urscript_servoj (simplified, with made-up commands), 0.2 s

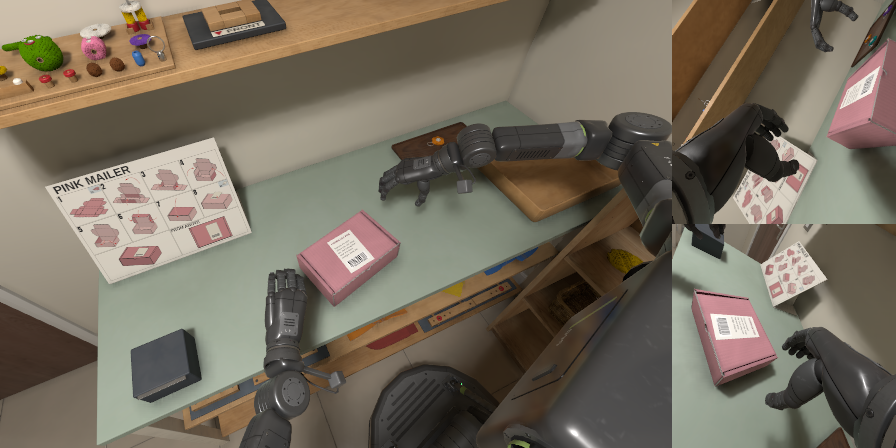R joints 74 59 -80 111 69 -43 16, 491 -170 1000, 13 11 -99, 75 64 17, 76, tips 15 1 124, 21 93 125, 4 92 125, -12 93 122, -28 94 107. L joints 55 73 -86 121 118 22 -75, 470 203 997, 76 -19 -62, -36 67 -65, 49, tips 15 -15 125, 21 -79 126, 4 -79 126, -12 -78 122, -27 -82 110. Torso joints 354. Base. Camera 156 289 1640, 48 -35 -80, -64 -77 -4
right: servoj([1.2900, 1.0267, -1.4040, 1.9307, 1.2014, -0.7479, 0.2747])
right: rq_move(54)
right: set_thumb([0.015, 0.001, 0.124])
right: set_index([0.021, 0.093, 0.125])
right: set_middle([0.004, 0.092, 0.125])
right: set_ring([-0.012, 0.093, 0.122])
right: set_little([-0.028, 0.094, 0.107])
left: servoj([0.9581, 1.2800, -1.5045, 2.1111, 2.0591, 0.3871, -1.3132])
left: rq_move(126)
left: set_thumb([0.015, -0.015, 0.125])
left: set_index([0.021, -0.079, 0.126])
left: set_middle([0.004, -0.079, 0.126])
left: set_ring([-0.012, -0.078, 0.122])
left: set_little([-0.027, -0.082, 0.110])
set_torso([0.354])
set_base([0.000, 0.000, 0.0000])

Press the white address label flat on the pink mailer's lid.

right: servoj([1.2898, 1.0257, -1.4039, 1.9311, 1.1997, -0.7488, 0.2763])
right: rq_move(53)
right: set_middle([0.004, 0.091, 0.125])
right: set_ring([-0.012, 0.092, 0.122])
right: set_little([-0.028, 0.094, 0.108])
left: servoj([0.9264, 1.3452, -1.4654, 2.1129, 1.9199, 0.3519, -1.1603])
left: rq_move(70)
left: set_thumb([0.015, -0.005, 0.124])
left: set_index([0.021, -0.089, 0.125])
left: set_middle([0.004, -0.089, 0.125])
left: set_ring([-0.012, -0.090, 0.122])
left: set_little([-0.027, -0.089, 0.109])
set_base([0.000, 0.000, 0.0002])
